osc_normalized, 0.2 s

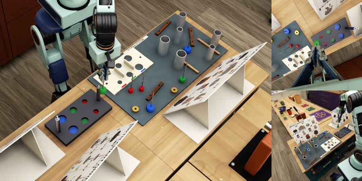R 513 -187 240, 0 0 -100, -12 -99 0, 3. Base. Camera 1296 -801 1539, -41 42 -81, 62 78 9

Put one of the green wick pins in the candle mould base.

[0.006, -0.208, -0.192, 0.000, 0.000, 0.000, 1.00, 0.000, 0.000, 0.000]
